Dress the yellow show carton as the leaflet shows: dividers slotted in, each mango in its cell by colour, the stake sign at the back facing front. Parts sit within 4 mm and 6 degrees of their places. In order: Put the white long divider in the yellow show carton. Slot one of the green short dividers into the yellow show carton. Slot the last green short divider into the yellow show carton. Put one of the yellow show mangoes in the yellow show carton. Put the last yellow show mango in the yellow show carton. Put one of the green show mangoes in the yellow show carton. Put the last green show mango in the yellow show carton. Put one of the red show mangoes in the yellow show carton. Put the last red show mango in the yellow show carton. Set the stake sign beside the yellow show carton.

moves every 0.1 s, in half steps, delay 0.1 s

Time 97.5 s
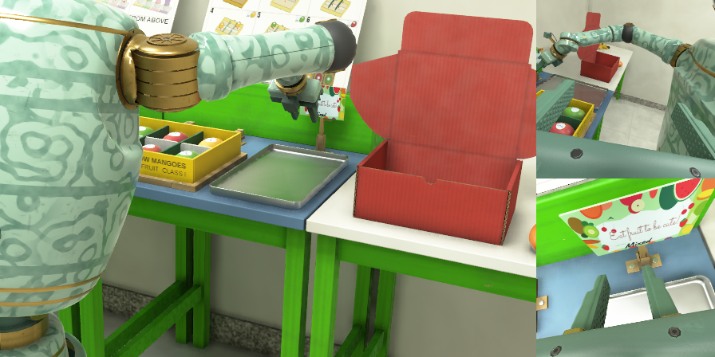C520 R528618676529573562591500458038e528558575 L379557619596506473473500404110e303614603

R530498502504500498500
R514498501
hold
hold
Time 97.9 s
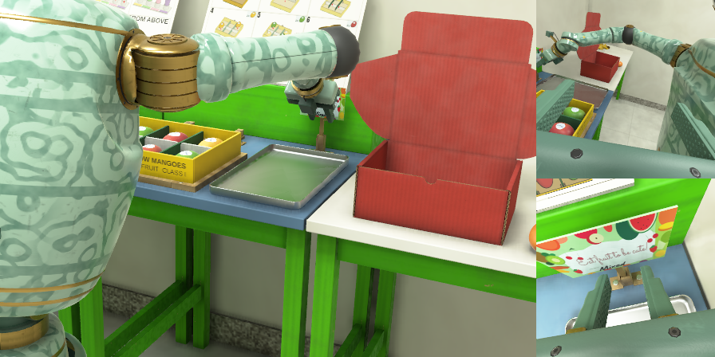C520 R536618677530571564591500458035e529560573 L379557619596506473473500404110e303614603

hold
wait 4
R498508506500498500497
R498518513502498501495
R499524519502498501500
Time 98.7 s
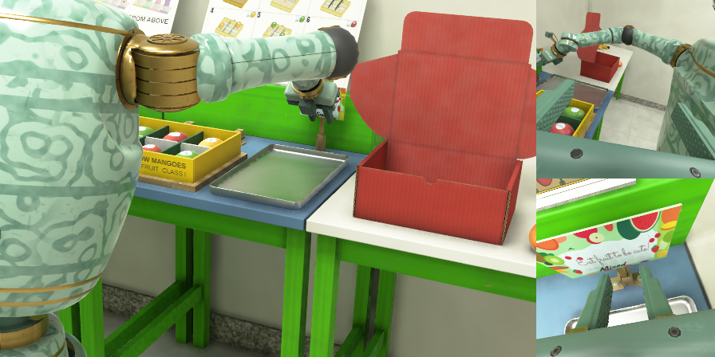C520 R535620678529571564591500458030e529560574 L379557619596506473473500404110e303614603

R500524520500496500500
R502522518
R504518515
R505516511
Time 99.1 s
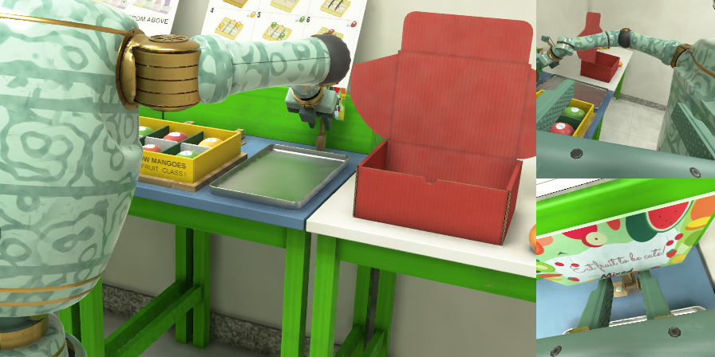C520 R536625682528571565592500460030e526564578 L379557619596506473473500404110e303614603

R503510510
R504506505
hold
hold
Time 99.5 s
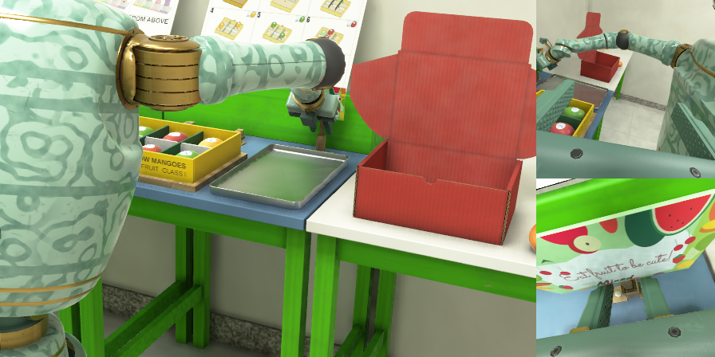C520 R536627684528571565592500460030e524566580 L379557619596506473473500404110e303614603

R498498499502500501470
hold
R500498500500500500500
hold
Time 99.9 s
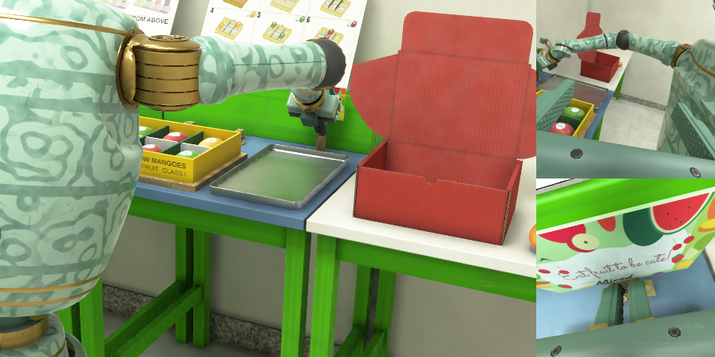C520 R536627684528571565592501460007e524566580 L379557619596506473473500404110e303614603

hold
hold
R498482499
R498466499
R498452499
